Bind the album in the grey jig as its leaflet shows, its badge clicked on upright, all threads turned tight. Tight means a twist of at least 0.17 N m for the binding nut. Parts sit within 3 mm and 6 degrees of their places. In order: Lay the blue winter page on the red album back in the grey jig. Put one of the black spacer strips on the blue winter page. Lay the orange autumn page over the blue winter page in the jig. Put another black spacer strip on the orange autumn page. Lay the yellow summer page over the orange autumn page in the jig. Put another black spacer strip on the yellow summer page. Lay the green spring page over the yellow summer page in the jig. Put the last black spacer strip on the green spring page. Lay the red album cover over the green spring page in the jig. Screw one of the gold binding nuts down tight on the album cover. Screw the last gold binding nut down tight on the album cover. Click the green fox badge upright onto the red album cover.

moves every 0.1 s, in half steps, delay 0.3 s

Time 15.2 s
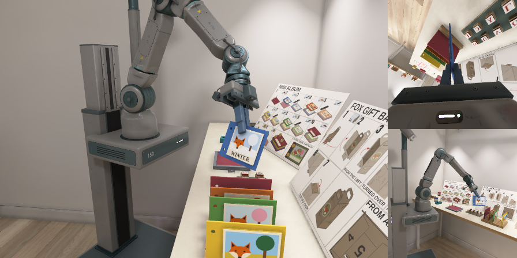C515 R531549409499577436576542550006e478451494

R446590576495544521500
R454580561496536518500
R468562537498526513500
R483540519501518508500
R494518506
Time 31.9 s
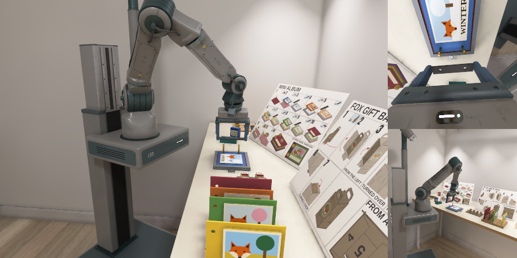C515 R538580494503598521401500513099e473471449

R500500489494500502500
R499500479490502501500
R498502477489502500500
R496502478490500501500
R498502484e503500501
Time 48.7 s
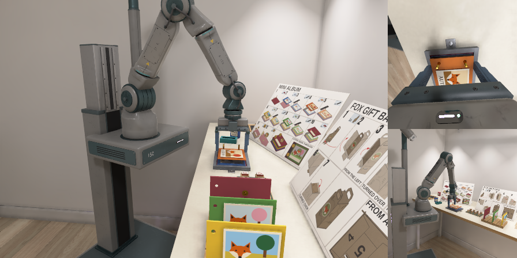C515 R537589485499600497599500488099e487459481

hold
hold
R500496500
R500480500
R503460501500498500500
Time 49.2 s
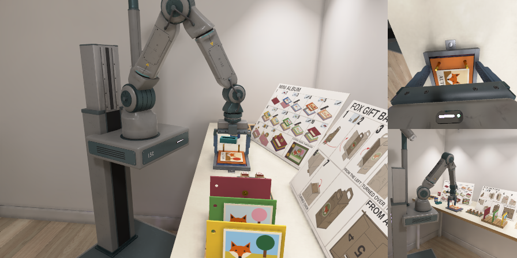C515 R537591485500600500599500488110e487460479

R510450511497492497500e469480515
R524454526493484492497e478480527
R543460555487472488500e494484544
R556464580483464483500
R559470596482460479500
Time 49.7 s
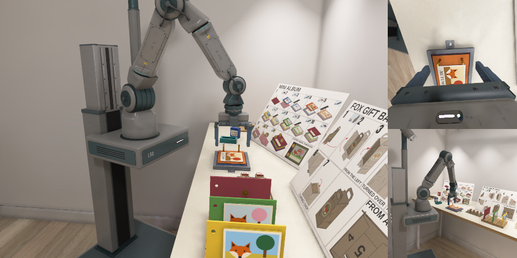C515 R538582487502600498600498491110e482456481

R557470603482460479500
R549472608483460481500
R541474611484460484500e513500548
R532476614484460491500
R525478614484460497500
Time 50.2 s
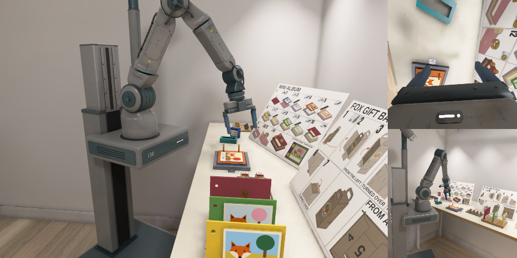C515 R553573511522597486595483527107e483453496

R520482618485460499500
R518488619485460499500
R515496622484460497500
R513506621482460498500e550534550
R513516614482460504500
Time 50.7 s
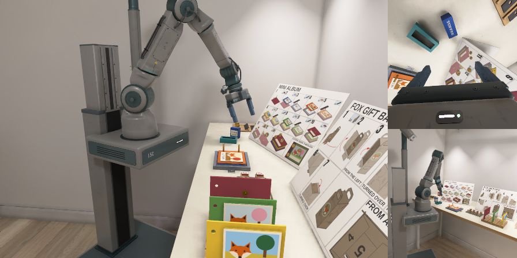C515 R561567543533593483576484563107e489455509

R514526607482460509500
R518540606485460501500
R525552606490458491500
R531562595495458487500
R535566581497462486500e537558551
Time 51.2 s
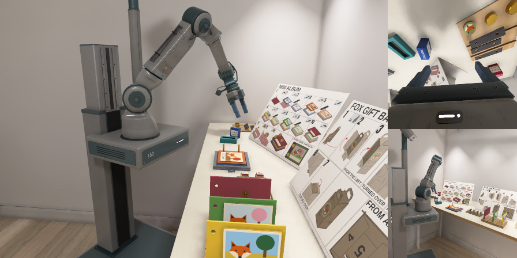C515 R565572577539590481544500590107e506468527

R528556556499470490500
R517542530500480494500
R508520510502490495500
R503506503
hold
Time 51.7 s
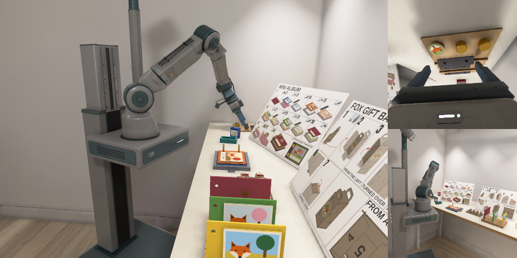C515 R573588596551585492515501599107e514482539

hold
R510500499501500502500
R521504499
R517516500499500503500
R506522500
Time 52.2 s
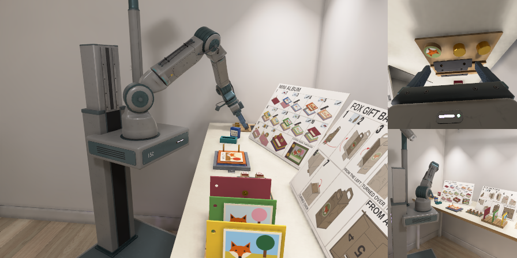C515 R573588597553585493513500599107e514482540

R500514500
R500504500502500499487
R500502500
hold
hold
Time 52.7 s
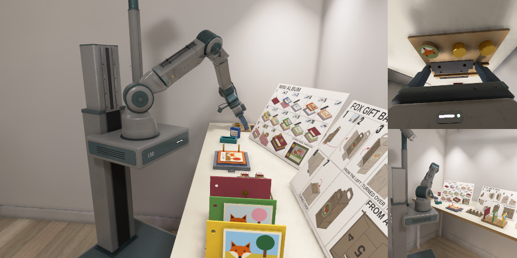C515 R576591597552585493513500599107e516485540

R499500498
R499482498
R499460496501500502490
R491442482499512504500
R484436461501524508500
R475434435502536512500
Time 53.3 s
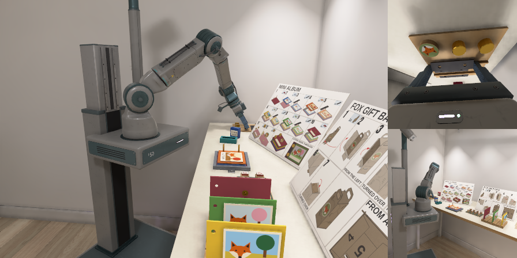C515 R576587597551586493513500599100e515483539

R466436410505544513500e471448440
R464448398510546511500
R466462391513548508500
R467474389516548503500
R469486388518546498500
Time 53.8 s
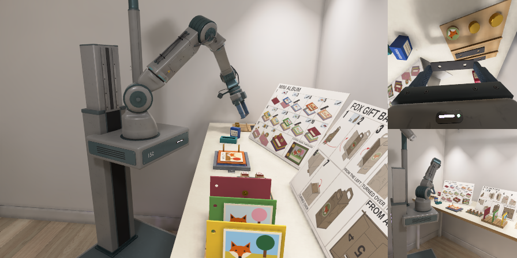C515 R570572581540590483541499591099e509473530

R468498384519546500500
R466508385518546502500e454468446
R464516385518546504500e459474449
R460520387518546504500e461478454
R457524390518546509500
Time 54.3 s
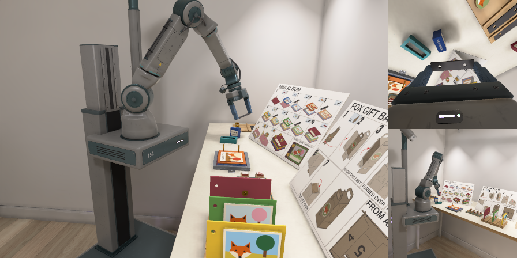C515 R561568550531594483576486564099e495458514

R456526393517546513500
R452526394517544517500
R448526395516544522500
R452524405516542520500
R458520417514538516500e488508443
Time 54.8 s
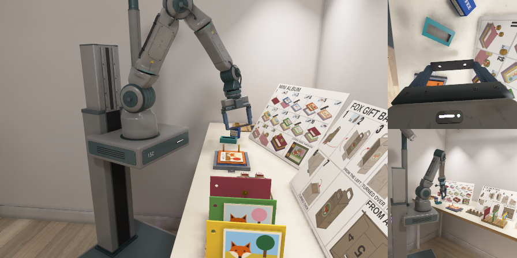C515 R550574520517598489596485523099e485453501

R470516439510528511500
R482512460506518506500
R494506483503508503500
R499502496
hold
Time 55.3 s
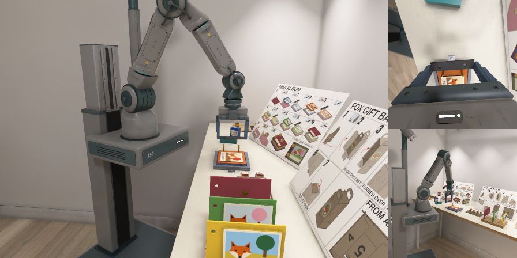C515 R539580497501600499599499489099e482455486

hold
R498500484494500500500
R497500467490500501500
R496500463490500501500
R494500466490500501500
R496502478492498501500
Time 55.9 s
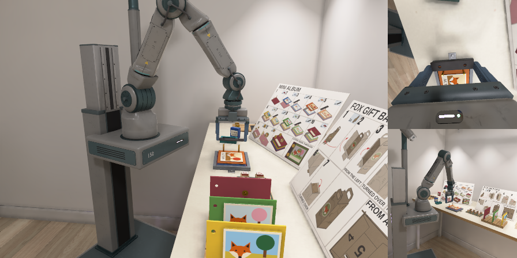C515 R538581495500600498599500487099e482455485

R498502488
hold
R499502498
R500508500
R500516500
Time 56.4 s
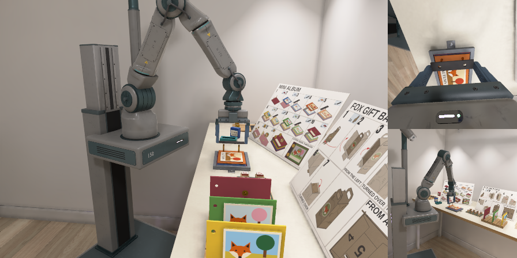C515 R537581488499600491599500488099e482455486

R500520500
R500518500
R500512500
hold
R500500500
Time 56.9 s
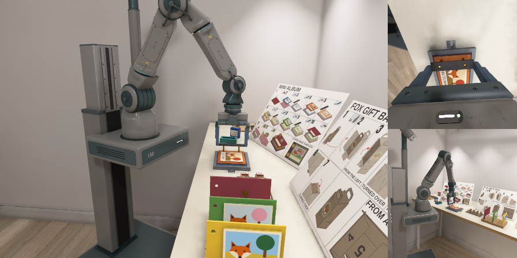C515 R537584488499600491599500488099e485456485

hold
R500500500
R500510500506500500500
R500518500510500499500
R501520497512502498500
R500518500510500499500
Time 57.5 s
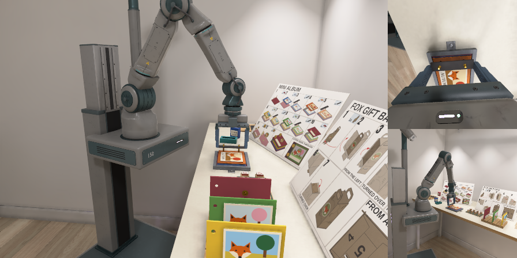C515 R537586488499600492599500488099e485457485

R500512500506500498500
R500504500502500499511
hold
hold
hold
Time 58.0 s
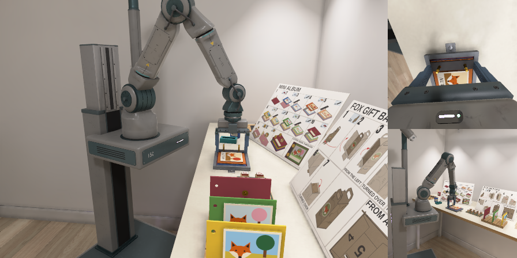C515 R537590487500600500599499487099e487460479

R498496501
R498478501
R501460497e468484501
R503450480497492497500
R508454457492484494493
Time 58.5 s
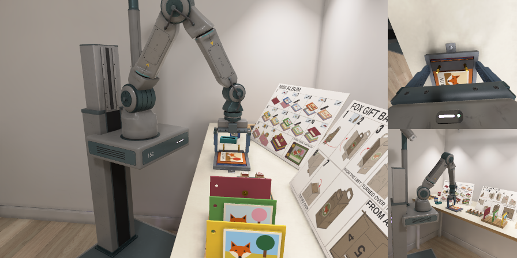C515 R537589487500600500599500488110e487459479

R511464424486476490500
R514474395481470488484
R512482377476468485500
R511484373473468484490
R504484373469468485500e479496488
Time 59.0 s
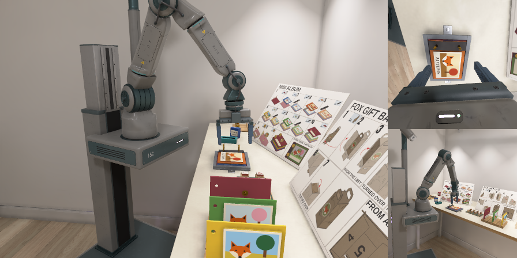C515 R539578475506600492600494502093e477455480

R498482374468468488490
R492480376470468494500
R488476377473468497490
R483474379477468502500
R479474380480468505490
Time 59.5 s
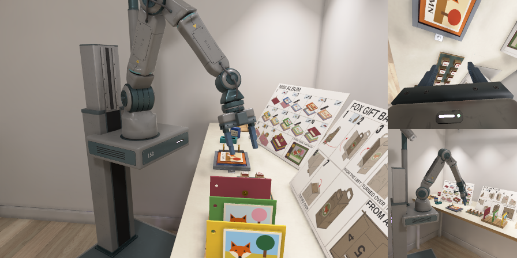C515 R540572437525592470592488538072e470453476

R476472383485466505500
R472470385487466505490e431524429
R468468386489466504500
R469468388493466505488
R468470392500464506500
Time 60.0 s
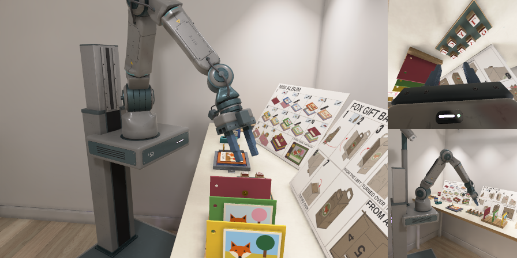C515 R534566408531588464578498563043e462456466

R465472394506464506500
R466476391507464502500
R468480390506464498500e444602418
R473486388500464494500
R477494385496464489500
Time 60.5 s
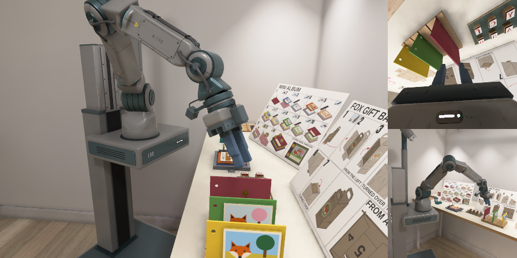C515 R524557375538589476551501586030e435475439

R484508389493464487500
R489522398493468487500
R496532427497476491500
R501532460498484494500
R503518484
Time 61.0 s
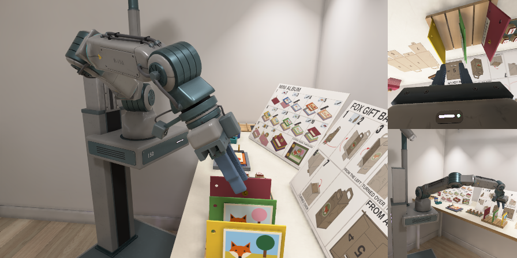C515 R518557348550586489523499597030e432499424

R502504495497498499500
hold
hold
R499512503
R499526503
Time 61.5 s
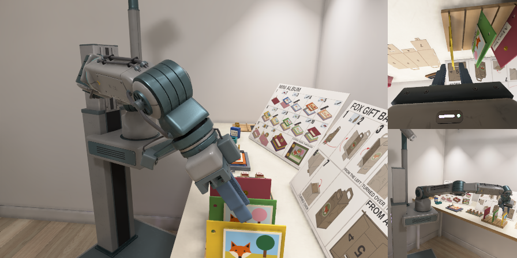C515 R518562340555584493513500599030e438513418

R498538501
R499542503
R501538502
R500528500e494520496
R500514500
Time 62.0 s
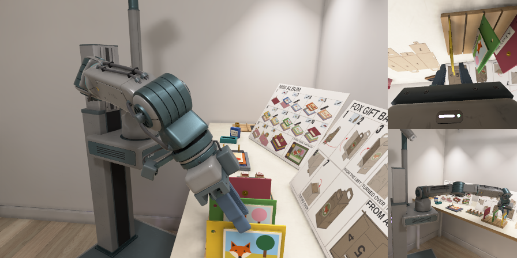C515 R517568341554584493513500599030e437514418

R498504501500500500470
hold
hold
hold
R501496502
